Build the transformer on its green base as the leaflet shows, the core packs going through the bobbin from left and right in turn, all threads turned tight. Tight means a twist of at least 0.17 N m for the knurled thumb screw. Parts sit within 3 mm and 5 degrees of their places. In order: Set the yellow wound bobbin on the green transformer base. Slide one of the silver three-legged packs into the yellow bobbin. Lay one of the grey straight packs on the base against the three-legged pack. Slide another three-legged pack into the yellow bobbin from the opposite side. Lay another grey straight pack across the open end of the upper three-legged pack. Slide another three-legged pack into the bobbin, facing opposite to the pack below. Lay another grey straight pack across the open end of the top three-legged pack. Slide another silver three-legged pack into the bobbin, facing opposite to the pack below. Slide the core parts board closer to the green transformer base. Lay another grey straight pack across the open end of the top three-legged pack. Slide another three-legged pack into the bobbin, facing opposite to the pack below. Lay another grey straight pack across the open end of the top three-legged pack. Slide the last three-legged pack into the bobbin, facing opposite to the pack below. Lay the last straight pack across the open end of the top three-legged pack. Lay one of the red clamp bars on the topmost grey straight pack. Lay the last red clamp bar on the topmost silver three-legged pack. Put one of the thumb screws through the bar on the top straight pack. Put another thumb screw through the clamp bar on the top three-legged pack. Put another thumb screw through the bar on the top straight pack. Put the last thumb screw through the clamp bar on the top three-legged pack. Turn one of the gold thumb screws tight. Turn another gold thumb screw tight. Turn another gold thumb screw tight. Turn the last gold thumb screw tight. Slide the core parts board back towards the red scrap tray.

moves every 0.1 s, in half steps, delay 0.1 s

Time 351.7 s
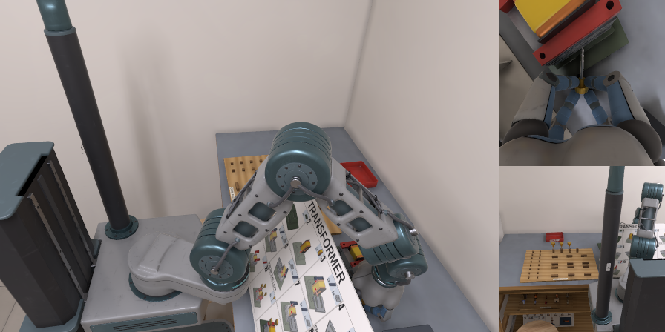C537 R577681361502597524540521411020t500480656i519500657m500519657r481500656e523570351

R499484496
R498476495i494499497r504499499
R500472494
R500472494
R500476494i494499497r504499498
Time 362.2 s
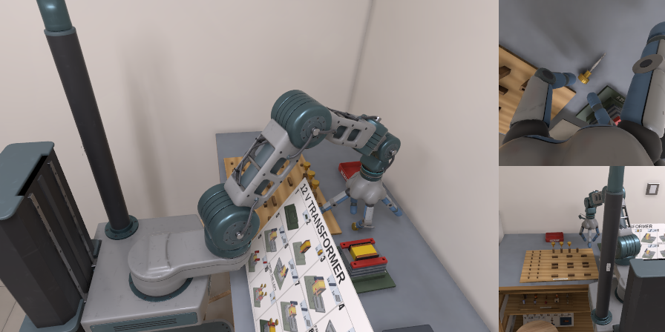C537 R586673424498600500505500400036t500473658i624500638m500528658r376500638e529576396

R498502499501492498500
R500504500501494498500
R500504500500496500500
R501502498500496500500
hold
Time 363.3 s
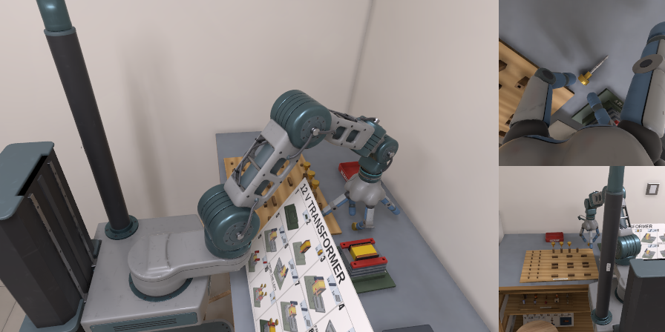C537 R586675424500600500513500401036t500473658i624500638m500528658r376500638e529576396

R500500500
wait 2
R500502500
hold
R500500500
hold
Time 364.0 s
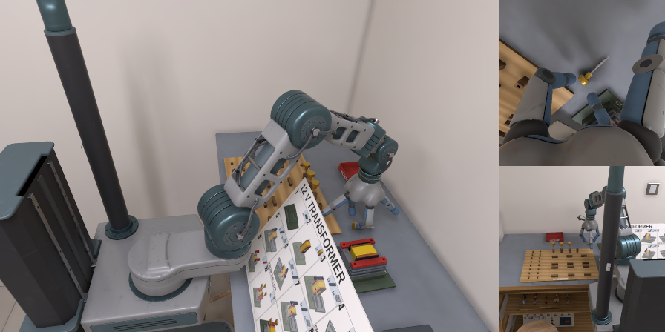C537 R586675424500600500513500401036t500473658i624500638m500528658r376500638e529576396

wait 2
R503512499501500498500
R505526498
R505532498
R503530499
R500522500
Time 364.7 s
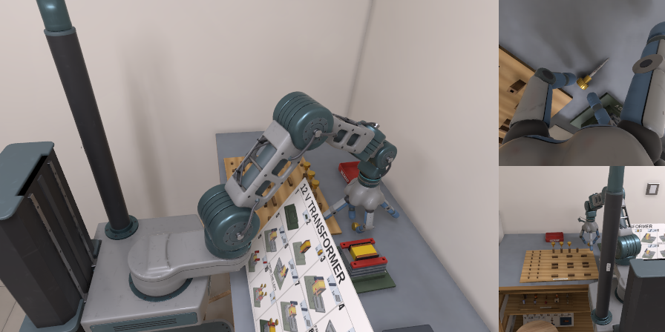C537 R587679424500600500513500401036t500473658i624500638m500528658r376500638e531577396

R500514500
hold
hold
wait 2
Rt500507500m500494500
Rt500513500m500488500
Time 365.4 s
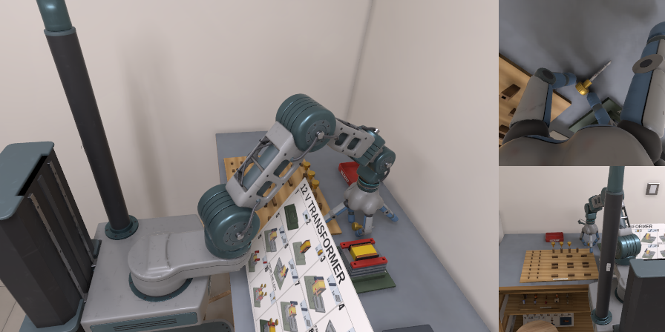C537 R587682424500600500513500401036t500473658i624500638m500528658r376500638e532579397

R498500499t500513500m500488500
Rt500502499m500497499
Ri498500501r501500501
Ri498500502
Ri497500502r502500502
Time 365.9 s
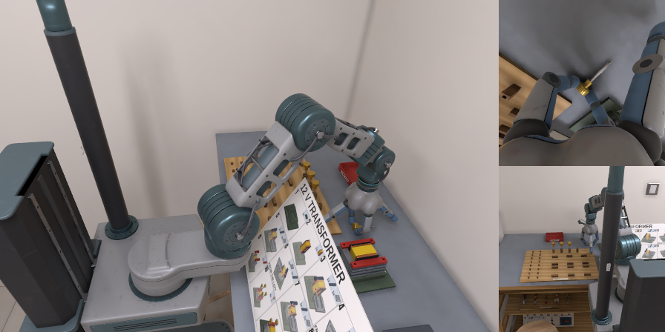C537 R587682424500600500513500401022t500480658i624500638m500521658r376500639e532578397

Rt500503499i497500503m500497499
Ri497500503
hold
Rt500502500
Ri501500499
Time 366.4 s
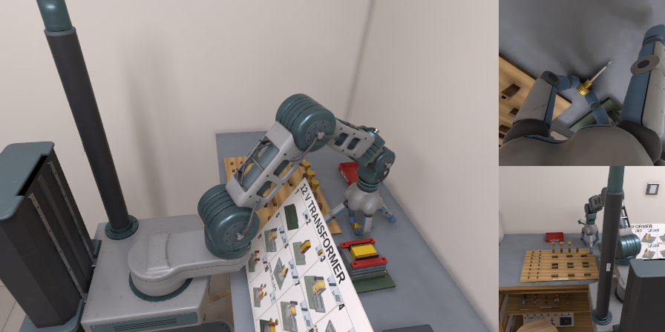C537 R587683424500600500513500401022t500481657i620500642m500521657r378500640e532578397

hold
hold
hold
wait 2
R500494500
R500488500
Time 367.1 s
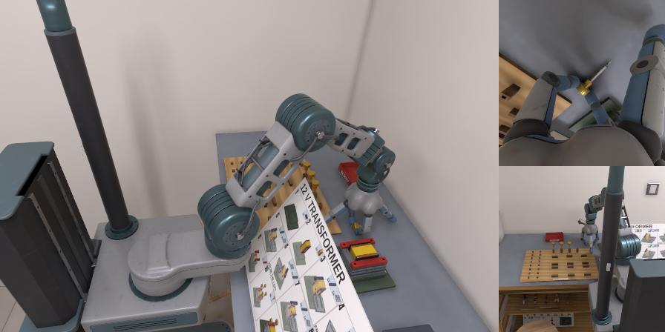C537 R587682424500600500513500401022t500481658i621500641m500521658r378500640e532578397

R500478500
R500470500
R500464500
R500462500
R500462500
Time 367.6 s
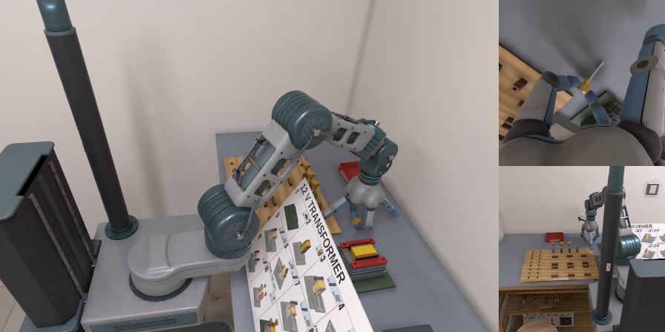C537 R587675424500600500513500401022t500481658i621500641m500521658r378500640e530576396

R500460500
R500462500
R500462500
R500466500
R500470500
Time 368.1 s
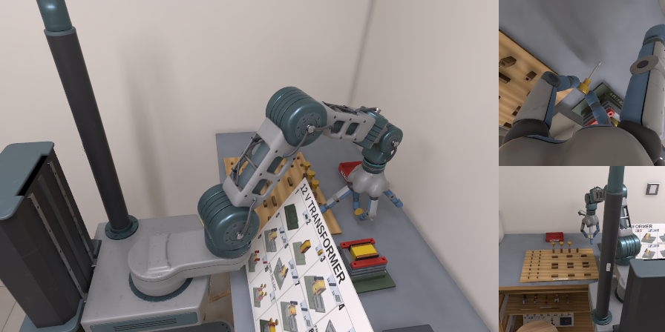C537 R587665424501600500513500401022t500481658i621500641m500521658r378500640e526574395

R500480500
R500488500
hold
R500498500
hold
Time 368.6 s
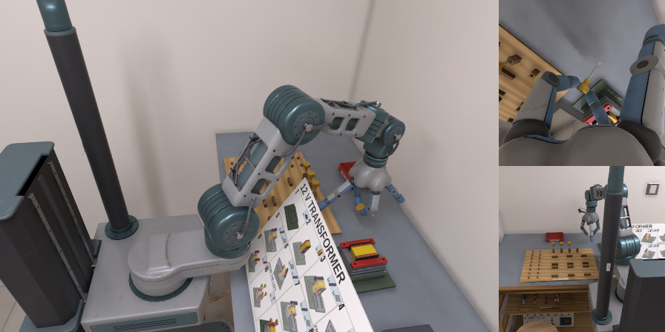C537 R587661424500600500513500401022t500481658i621500641m500521658r378500640e525573394

hold
R500492500t500503499m500495498r501500501
R497482501i499500501m500494498r502500502
R494474504497498501500i498500502r503500502
R489470507496496505500r503500502
R480474514494492511500t500503498i498500502r502500502
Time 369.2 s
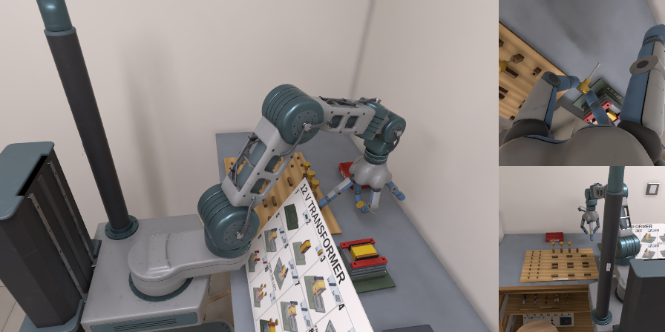C537 R586658424500600500514500401021t500481658i620500642m500521657r380500642e524572394

R472482518492488516500r506500504
R467488520491486518500
R467490520491486518500r504500503
R467492522492486516500t500503499r502500502
R467494522492486516500
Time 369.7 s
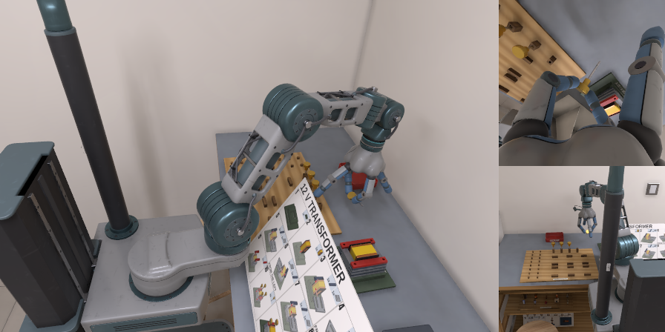C537 R579654429487599492524496403021t500481657i618500644m500521658r387500646e525574399

R467496520491486518500
R467496520493488519500r499500499
R467498520493488519500r497500498
R467500522493486519500
R469500521495486520500r500500499
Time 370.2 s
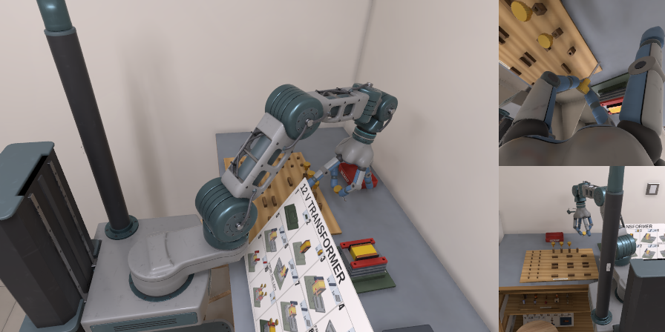C537 R570652434473595484537494407021t500481658i618500644m500521658r386500647e527577407

R467502520495488520500r499500499
R467504522495488520500
R470508519495488520500r502500502
R476510515497492516500
R479512512496494511500
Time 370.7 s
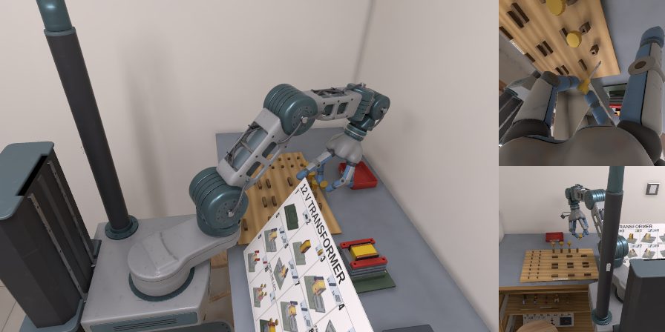C537 R561653439459588476548498412021t500481658i618500644m500521658r384500645e527582419

R487516508498496506500r498500498
R495518502r496500497
R500514500
R501508498500500500500
hold
